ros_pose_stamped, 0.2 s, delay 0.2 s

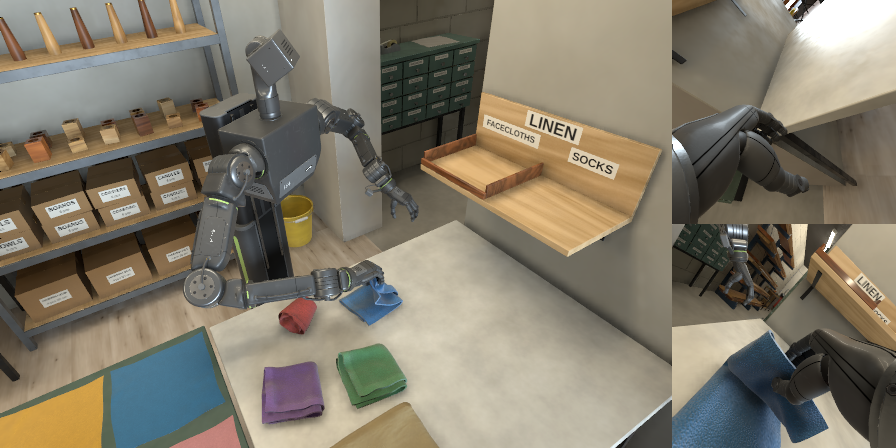R 424 -108 85, 16 44 -89, 32 83 47, 7, tips 13 32 102, 18 52 105, 4 52 105, -10 49 102, -23 50 92. L 359 281 42, 13 1 -99, -99 0 -13, 60, tips 13 -3 105, 18 -76 106, 3 -75 105, -11 -76 102, -23 -77 91. Base. Camera 827 -860 907, -45 67 -58, 86 51 -8
right_pose: {position: {x: 0.4241, y: -0.1075, z: 0.0846}, orientation: {x: 0.176, y: 0.955, z: 0.236, w: 0.040}}
right_gripper: {position: 0.0073}
right_thumb: {thumb_x: 0.0131, thumb_y: 0.0320, thumb_z: 0.1023}
right_index: {index_x: 0.0180, index_y: 0.0523, index_z: 0.1047}
right_middle: {middle_x: 0.0035, middle_y: 0.0516, middle_z: 0.1046}
right_ring: {ring_x: -0.0105, ring_y: 0.0490, ring_z: 0.1022}
right_little: {little_x: -0.0231, little_y: 0.0499, little_z: 0.0920}
left_pose: {position: {x: 0.3586, y: 0.2807, z: 0.0418}, orientation: {x: -0.705, y: 0.706, z: -0.045, w: 0.050}}
left_gripper: {position: 0.0599}
left_thumb: {thumb_x: 0.0127, thumb_y: -0.0031, thumb_z: 0.1046}
left_index: {index_x: 0.0179, index_y: -0.0759, index_z: 0.1055}
left_middle: {middle_x: 0.0032, middle_y: -0.0752, middle_z: 0.1053}
left_ring: {ring_x: -0.0105, ring_y: -0.0761, ring_z: 0.1022}
left_little: {little_x: -0.0229, little_y: -0.0769, little_z: 0.0910}
base: {forward: 0.0000, left: 0.0000, turn_left: 0.000}

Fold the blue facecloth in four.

right_pose: {position: {x: 0.4341, y: -0.0793, z: 0.1005}, orientation: {x: 0.178, y: 0.965, z: 0.190, w: 0.033}}
right_gripper: {position: 0.0000}
right_thumb: {thumb_x: 0.0138, thumb_y: 0.0354, thumb_z: 0.1013}
right_index: {index_x: 0.0176, index_y: 0.0488, index_z: 0.1036}
right_middle: {middle_x: 0.0035, middle_y: 0.0503, middle_z: 0.1036}
right_ring: {ring_x: -0.0104, ring_y: 0.0483, ring_z: 0.1019}
right_little: {little_x: -0.0230, little_y: 0.0503, little_z: 0.0920}
left_pose: {position: {x: 0.3585, y: 0.2806, z: 0.0419}, orientation: {x: -0.705, y: 0.706, z: -0.045, w: 0.050}}
left_thumb: {thumb_x: 0.0131, thumb_y: -0.0032, thumb_z: 0.1046}
left_index: {index_x: 0.0179, index_y: -0.0758, index_z: 0.1055}
left_middle: {middle_x: 0.0033, middle_y: -0.0758, middle_z: 0.1053}
left_ring: {ring_x: -0.0105, ring_y: -0.0763, ring_z: 0.1022}
left_little: {little_x: -0.0229, little_y: -0.0772, little_z: 0.0909}
